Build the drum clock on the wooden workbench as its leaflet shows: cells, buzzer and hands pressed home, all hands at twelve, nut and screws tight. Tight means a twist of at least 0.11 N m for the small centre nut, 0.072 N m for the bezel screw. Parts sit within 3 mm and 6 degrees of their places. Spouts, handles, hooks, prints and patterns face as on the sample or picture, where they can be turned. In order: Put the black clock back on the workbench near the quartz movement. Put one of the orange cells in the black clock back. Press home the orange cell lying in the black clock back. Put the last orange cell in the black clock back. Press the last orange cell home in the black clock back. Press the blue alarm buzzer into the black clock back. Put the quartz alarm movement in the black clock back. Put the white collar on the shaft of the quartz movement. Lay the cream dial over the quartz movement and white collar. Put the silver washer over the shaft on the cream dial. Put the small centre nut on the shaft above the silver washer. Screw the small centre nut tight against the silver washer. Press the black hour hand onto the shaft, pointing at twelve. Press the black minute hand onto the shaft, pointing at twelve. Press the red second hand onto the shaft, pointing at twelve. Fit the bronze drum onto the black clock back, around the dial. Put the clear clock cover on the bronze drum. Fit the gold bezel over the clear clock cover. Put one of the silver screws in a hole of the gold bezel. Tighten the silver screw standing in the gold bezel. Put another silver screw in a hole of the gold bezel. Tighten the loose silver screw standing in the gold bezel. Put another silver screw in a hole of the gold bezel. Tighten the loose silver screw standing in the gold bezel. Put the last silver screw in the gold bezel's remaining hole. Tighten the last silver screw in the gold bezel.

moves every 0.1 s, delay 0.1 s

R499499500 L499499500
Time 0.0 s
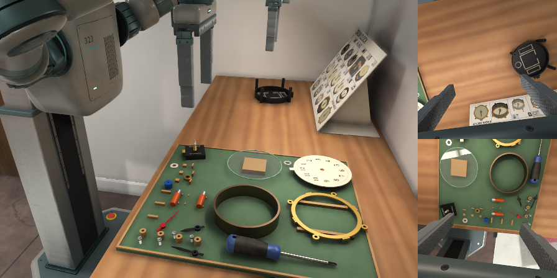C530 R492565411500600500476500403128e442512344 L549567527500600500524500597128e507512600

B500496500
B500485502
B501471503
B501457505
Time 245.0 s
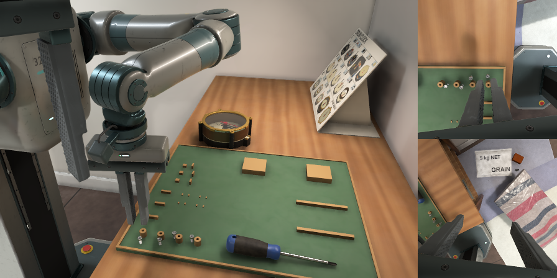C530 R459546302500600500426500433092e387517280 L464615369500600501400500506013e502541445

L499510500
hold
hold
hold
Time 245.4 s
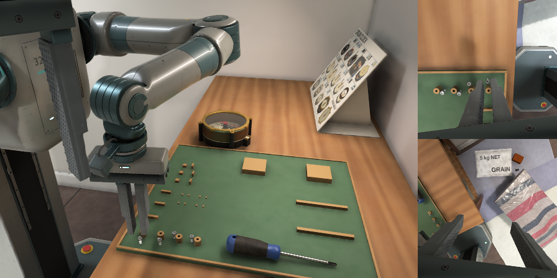C530 R459546302500600500426500433092e387517280 L464619368500600501400500507013e502544444

L500502501499500500503
L499505501
L499508502
L499510502
L500510501
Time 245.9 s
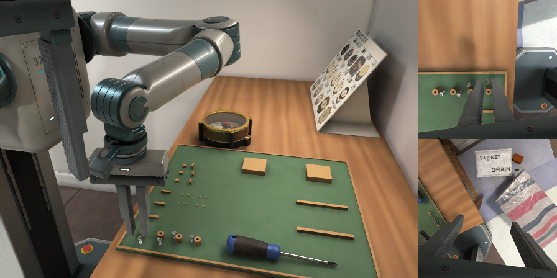C530 R459546302500600500426500433092e387517280 L464620368500600500400500507016e502545444

L500509501
L499507501
L499505501
L499503501
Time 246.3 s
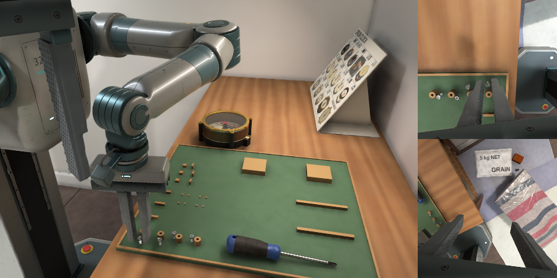C530 R459546302500600500426500433092e387517280 L464624368500600500400500507016e502547444

hold
hold
hold
L499499501499500499484
hold
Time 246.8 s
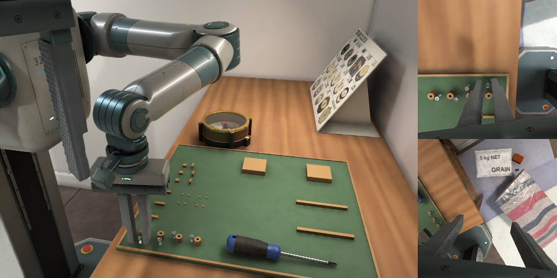C530 R459546302500600500426500433092e387517280 L464625368500600500400500507016e502548444

hold
L500499501500500500500
hold
hold
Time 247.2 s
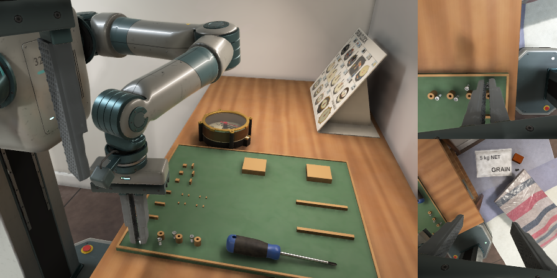C530 R459546302500600500426500433092e387517280 L464625368500600499400501507008e502548444

L499498501
L499494501
L499486502
L499471502500497500500
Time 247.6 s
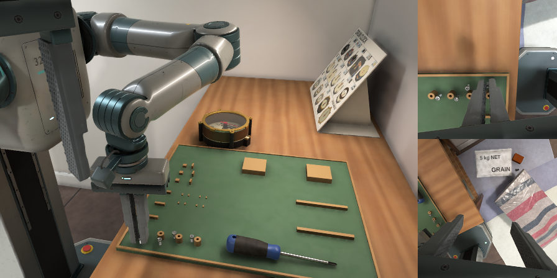C530 R459546302500600500426500433092e387517280 L464624368500600500400500507008e502547444

L500456504500492500500
L505447512500483500500
L511447523500475500500
L520457538500468500500e515468539
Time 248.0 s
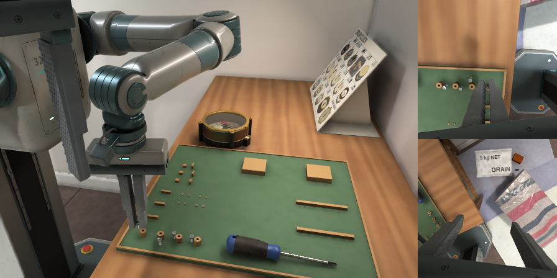C530 R459546302500600500426500433092e387517280 L464613369500600499400500499008e503540445

L526471551500464501500
L531484560500462501500
L533493565500461501500
L534497566501461500500
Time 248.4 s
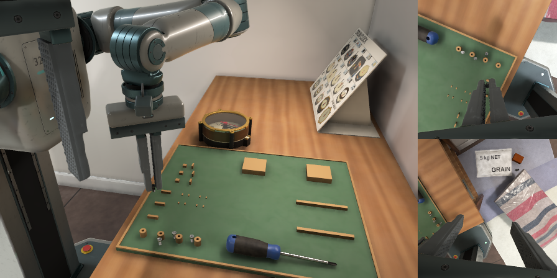C530 R459546302500600500426500433092e387517280 L472602383500600499408500462008e509531461

L534499566501461500500
L534500566501461500500
L534500566501461500500
L534500566501461501500
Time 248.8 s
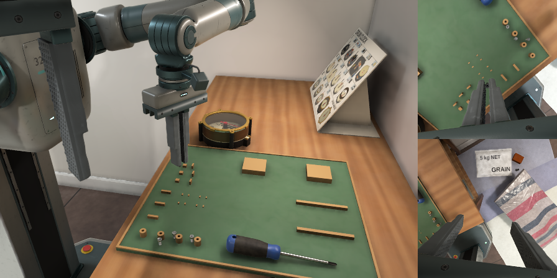C530 R459546302500600500426500433092e387517280 L483601404500600499433499426008e514530484

L534499566501461501500
L534499566500461500500
L534499566500461500500e490497572
L534500566501461500500
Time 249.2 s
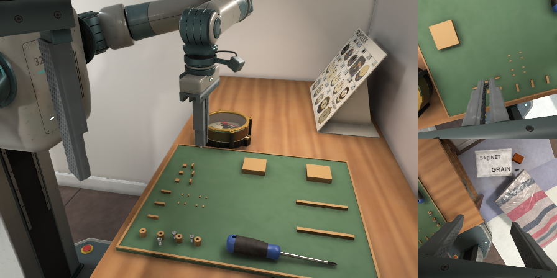C530 R459546302500600500426500433092e387517279 L495601426500600499471499404008e514530509

L534500566501461500500
L533502564501462500500
L532505561500464500500
L526510550500471500500
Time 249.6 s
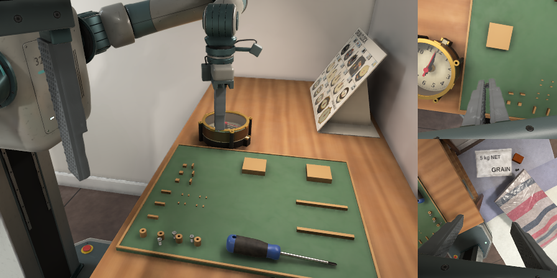C530 R459546302500600500426500433092e387517279 L506601447500600499515499401008e509530532

L519514538500479500500
L511514522501488500500
L505511511
L501507504
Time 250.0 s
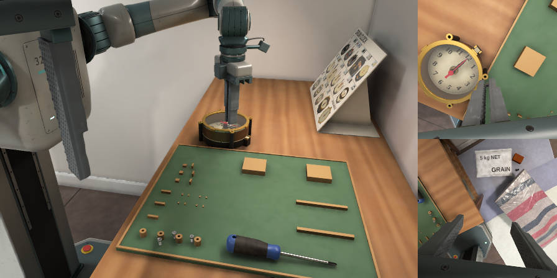C530 R459545302500600500426500433092e387517279 L513605461500600499542499409008e505533546

hold
L499502501
hold
hold
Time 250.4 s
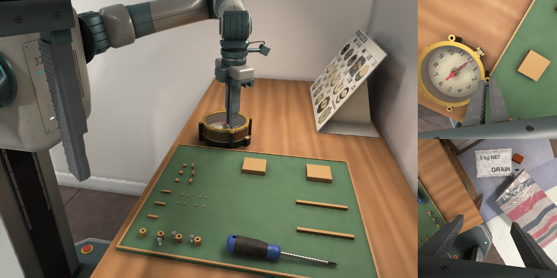C530 R459546302500600500426500433092e387517279 L514607461500600500543500410008e505534546

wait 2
L500500501
L501501501
L502503501
L501504501
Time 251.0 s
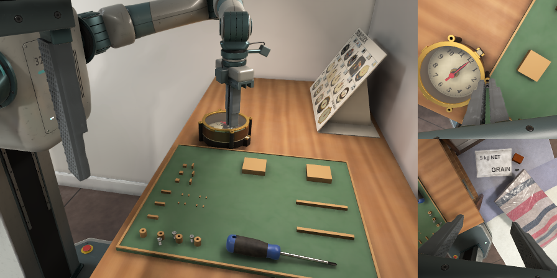C530 R459546302500600500426500433092e387517279 L514608461500600500543500410008e505535546

L501505501
L500505501
L499505501
L499506501
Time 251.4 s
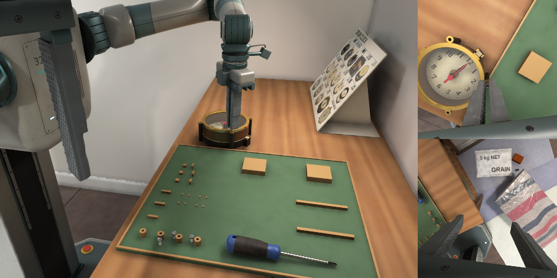C530 R459546302500600500426500433092e387517279 L515610461500600500543500410008e505536546

L499506501500500499500
L499505501
L499499501500500500500
hold
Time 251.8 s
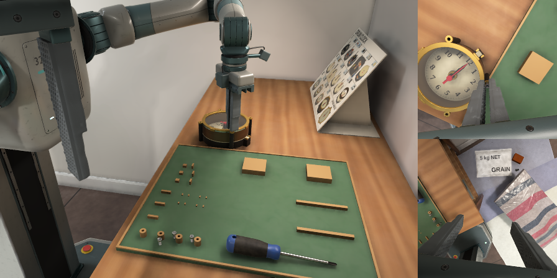C530 R459545302500600500426500433092e387517279 L515611461501600500543499410008e505537546

hold
hold
hold
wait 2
L500499501500500499500
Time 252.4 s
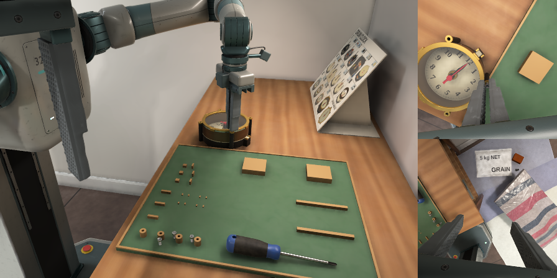C530 R459546302500600500426500433092e387517279 L515611461500600500543500410008e505537546

L500498502
hold
L499500501
L499501501
L499502501
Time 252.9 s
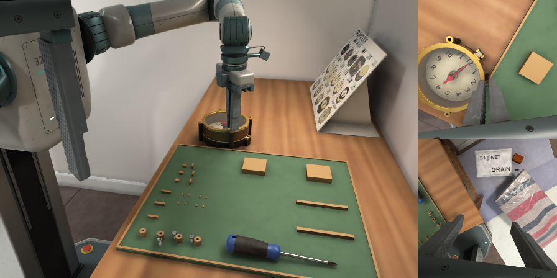C530 R459546302500600500426500433092e387517279 L515611461501600500543500410008e505536546

L499503501
L499505501
hold
L499499501
hold
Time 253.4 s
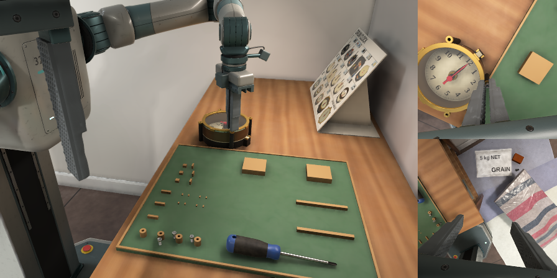C530 R459545302500600500426500433092e387517279 L515611461501600500543499410008e505537546

hold
L500499501
hold
hold
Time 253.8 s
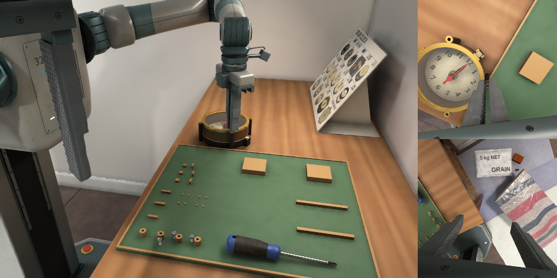C530 R459546302500600500426500433092e387517279 L515611461500600500543500410008e505537546

L499494501
L499490501
L497487500500499500500
L496489500
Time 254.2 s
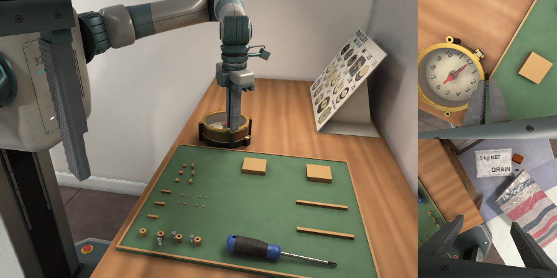C530 R459546302500600500426500433092e387517279 L515610461501600500543500410008e505536546

hold
hold
hold
hold
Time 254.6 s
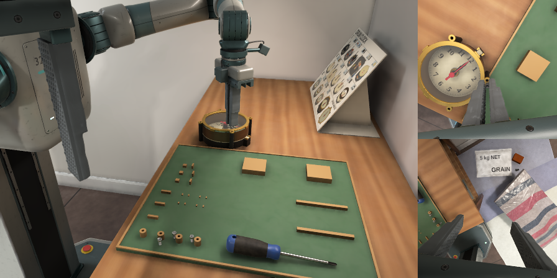C530 R459546302500600500426500433092e387517279 L514607461500600500544500410008e505535546

hold
L500502502
L501504502
L501505502500500501500
L500506502
L500506502
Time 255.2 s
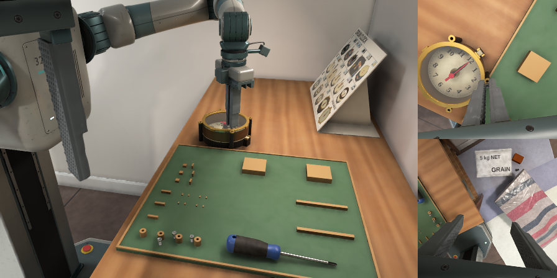C530 R459546302500600500426500433092e387517279 L514608461500600500544500410008e505535546

L499506501
L499506501
L499506501
L499506501
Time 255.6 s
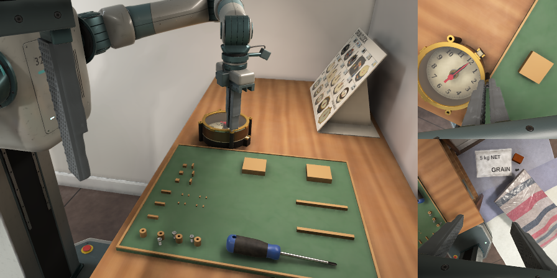C530 R459546302500600500426500433092e387517279 L514610462499600500544500410008e505537546

L500504501
hold
L499501501
hold
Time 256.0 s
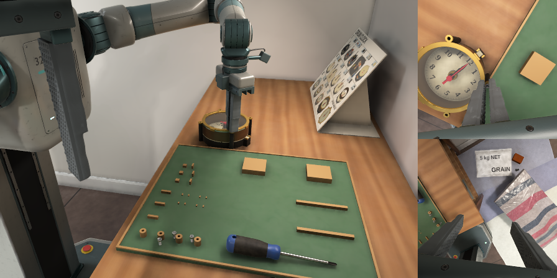C530 R459546302500600500426500433092e387517279 L514612462500600500544500410008e505538546

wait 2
L499500501499522500500
L499500500499544500500e500502501
L499500500499562500500
L499500500499568500500
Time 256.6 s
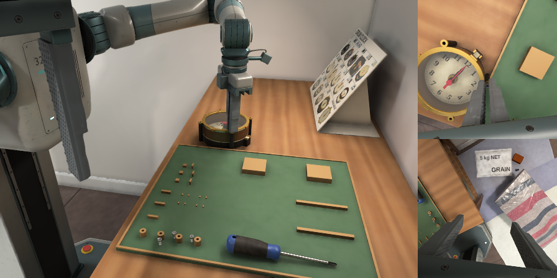C530 R459546302500600500426500433092e387517279 L515612461500600500526500404008e505538546

L499500500499570500500
L499500500499570500500e501506500
L499500500499570500500
L499500500499570500500
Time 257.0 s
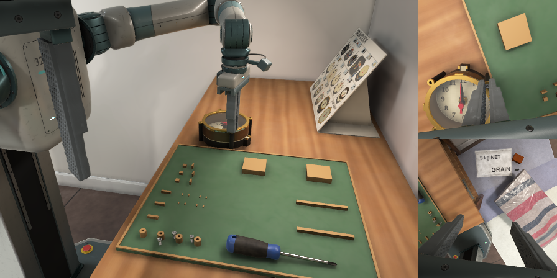C530 R459545302500600500426500433092e387517279 L514612461500600500451500413008e505540546

L498500501499570500500e500504501
L498500501499571500500
L498500501499571500500
L498500501499571500500e501505498
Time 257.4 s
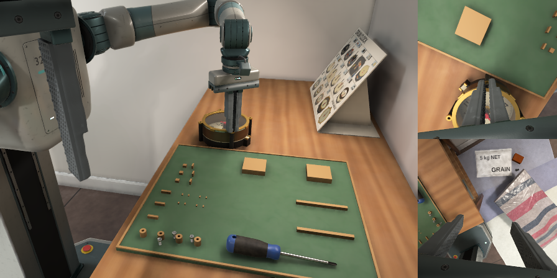C530 R459546302500600500426500433092e387517279 L514612461500600500404500473008e506541546

L498500501500570500500
L498500501500570500500
L499500501500570500500e501503499
L499500501499571500500
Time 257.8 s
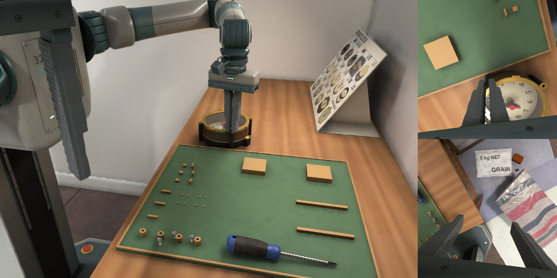C530 R459545302500600500426500433092e387517279 L514612461500600500413500550008e506542546

L499500501499571500500
L499500501499571500500
L499500501499570500500e500503500
L499500501499570500500
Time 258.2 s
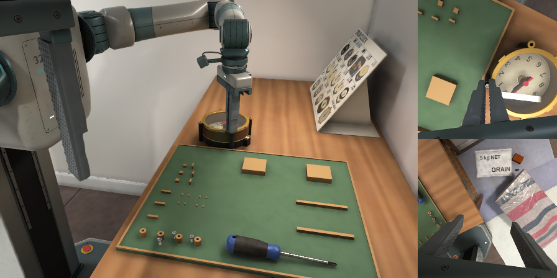C530 R459546302500600500426500433092e387517279 L514612461499600500475500597008e506544546

L499500501499570500500
L499500501499571499500
L499500501499571499500e500503500
L500500501499567500500
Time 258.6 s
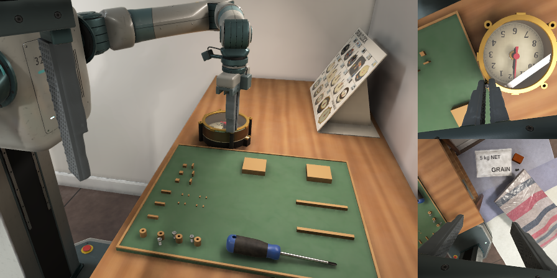C530 R459546302500600500426500433092e387517279 L514612462499600500551501586008e506545546

L499500501500548500500
L499500501500527500500
hold
hold
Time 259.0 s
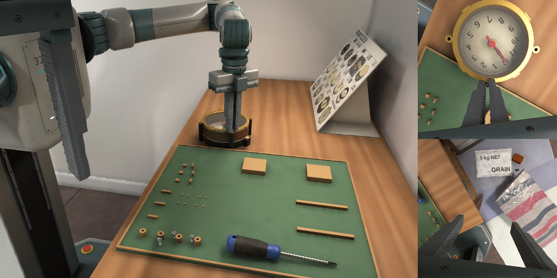C530 R459546302500600500426500433092e387517279 L514612462499600500591501542008e506545546

hold
hold
L499500501500478500510
L499500501500456500505
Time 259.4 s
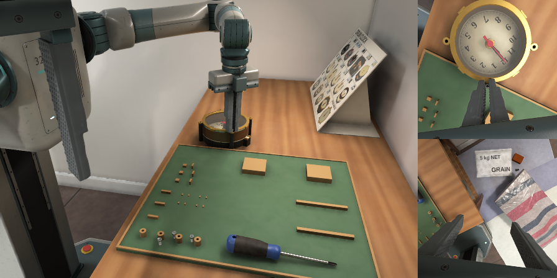C530 R459546302500600500426500433092e387517279 L514612462499600500592501539008e506545546

L500499501500439500500e500497499
L500499501500433500500
L500499501500431500500
L499499501500431500500e500496499
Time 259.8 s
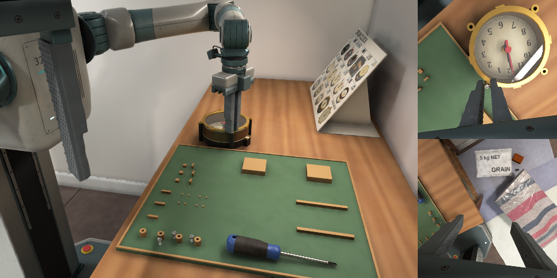C530 R459546302500600500426500433092e387517279 L514612462500600500557501582013e506545546

L499499501500431500500
L499499500500431500500
L499499500500430501500e501497497
L499499501500430501500
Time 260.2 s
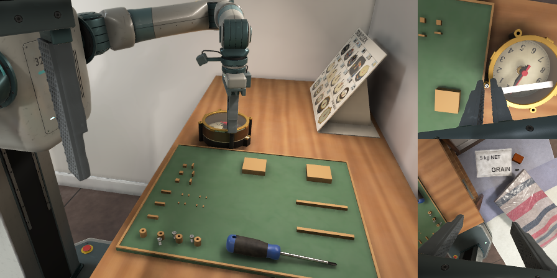C530 R459546302500600500426500433092e387517279 L514612462500600500483500599013e505544546

L500499501500430500500
L499499501500430500500e500496498
L499499501500430500500
L499499501500430500500
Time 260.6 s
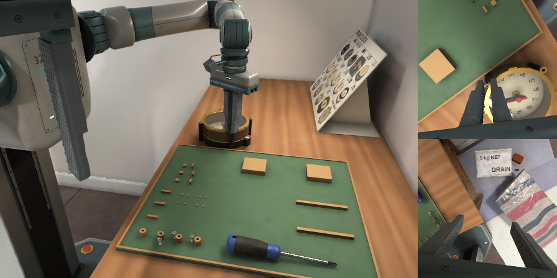C530 R459546302500600500426500433092e387517279 L514612461500600500418500557013e506543546

L499499501500431500500e500496498
L500499501500431500500
L500499501500431500500
L500499501500430500500e500496499
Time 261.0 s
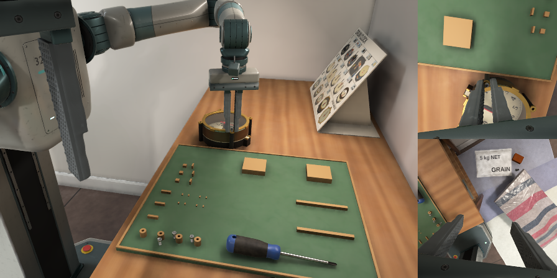C530 R459546302500600500426500433092e387517279 L514612461500600500401500483013e505541546

L499499501500430500500
L499499501500430500500
L499499501500430501500e500495498
L499499501500430501500
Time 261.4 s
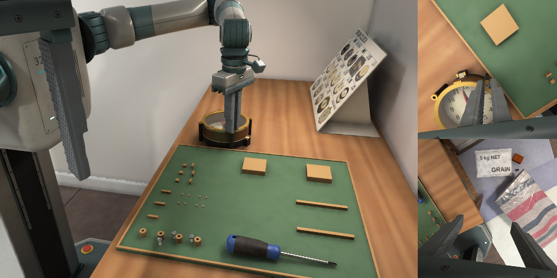C530 R459545302500600500426500433092e387517279 L514612461500600499443499418013e505540546

L499499501501430500500
L499499501501431500500
L499500501501431500500e500494499
L499500501500430500500
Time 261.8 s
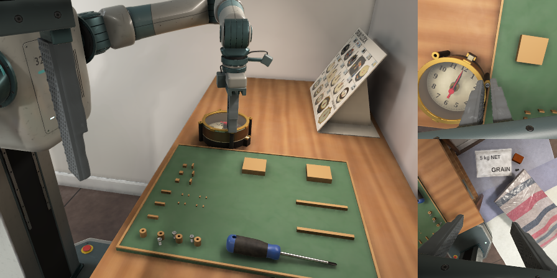C530 R459546302500600500426500433092e387517279 L514612461500600500517500402013e505538546

L499499501500430500500
L499499501500434500500
L500499501500452500500
L500500501500473500500
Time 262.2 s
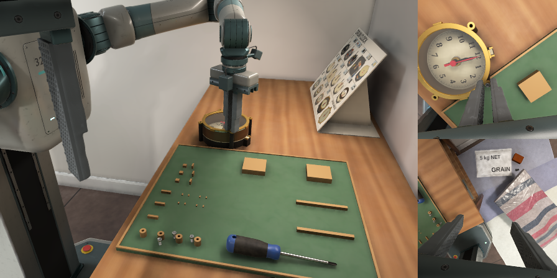C530 R459546302500600500426500433092e387517279 L514612461500600500582500442013e505537546

hold
hold
L499499501
hold
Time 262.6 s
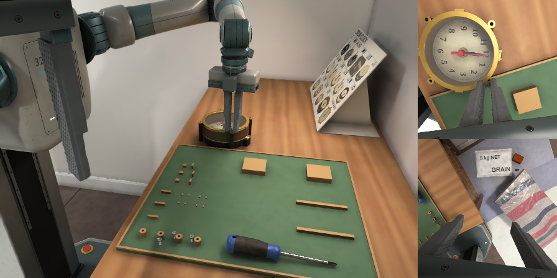C530 R459546302500600500426500433092e387517279 L514612461500600500593500463013e505537546

L499499501500512500487
L499499501500532500500e501501499
L499500501500551500500
L499500501500563500500
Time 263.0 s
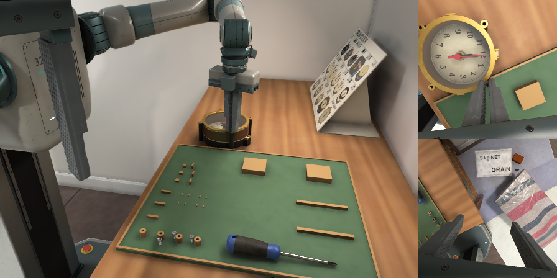C530 R459545302500600500426500433092e387517279 L514612461500600500584500446008e505537546

L499500501499567500500e501505498
L499500501499568500500
L499500501499568500500
L499500501499569500500e501505499
